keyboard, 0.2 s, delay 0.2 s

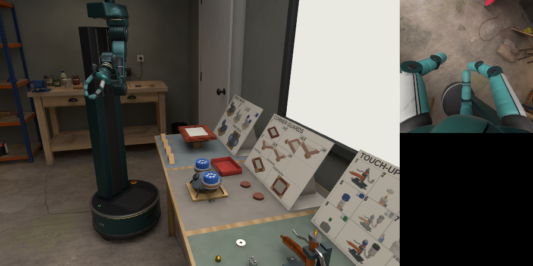R -558 263 1337, -49 74 -46, -68 0 73, 34, tips 0 -52 152, 10 6 153, -10 6 153. Base. Camera 609, 0 33 94, 100 0 0

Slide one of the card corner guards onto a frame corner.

B 0 0 7.2
